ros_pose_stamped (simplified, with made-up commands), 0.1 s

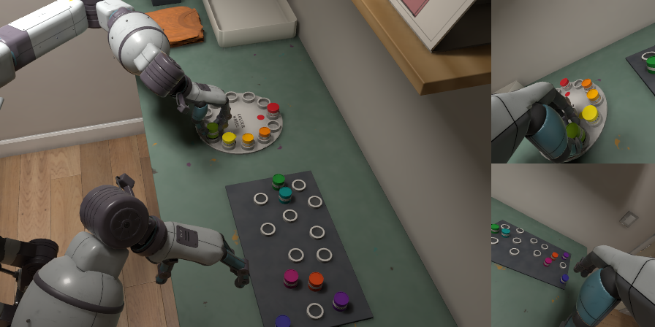R 680 -306 227, 0 0 -100, 100 0 0, 119, tips 21 -14 152, 30 130 154, 6 130 155. L 703 261 58, 0 0 -100, -87 -50 -1, 23, tips 21 -36 153, 34 -79 155, 8 -79 154. Base. Camera 732 -805 1088, 4 67 -74, 100 -6 0
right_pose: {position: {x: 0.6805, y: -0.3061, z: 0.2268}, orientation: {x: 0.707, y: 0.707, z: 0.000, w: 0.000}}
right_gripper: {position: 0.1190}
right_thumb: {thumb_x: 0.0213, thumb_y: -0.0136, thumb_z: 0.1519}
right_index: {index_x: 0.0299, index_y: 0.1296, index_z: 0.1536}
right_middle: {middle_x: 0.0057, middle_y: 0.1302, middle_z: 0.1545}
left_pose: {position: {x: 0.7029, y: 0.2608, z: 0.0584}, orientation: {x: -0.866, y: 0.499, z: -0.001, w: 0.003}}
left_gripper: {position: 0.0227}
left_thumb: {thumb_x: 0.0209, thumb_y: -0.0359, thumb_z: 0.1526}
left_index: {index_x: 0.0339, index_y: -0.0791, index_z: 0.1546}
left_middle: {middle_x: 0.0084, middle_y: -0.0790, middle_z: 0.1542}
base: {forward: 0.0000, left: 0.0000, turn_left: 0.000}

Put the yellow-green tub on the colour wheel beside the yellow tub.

right_pose: {position: {x: 0.6805, y: -0.3061, z: 0.2267}, orientation: {x: 0.707, y: 0.707, z: 0.000, w: 0.000}}
left_pose: {position: {x: 0.7029, y: 0.2618, z: 0.0569}, orientation: {x: -0.866, y: 0.499, z: -0.001, w: 0.003}}
left_gripper: {position: 0.0076}
left_thumb: {thumb_x: 0.0227, thumb_y: -0.0499, thumb_z: 0.1492}
left_index: {index_x: 0.0323, index_y: -0.0708, index_z: 0.1524}
left_middle: {middle_x: 0.0084, middle_y: -0.0735, middle_z: 0.1522}
base: {forward: -0.0001, left: 0.0001, turn_left: 0.000}
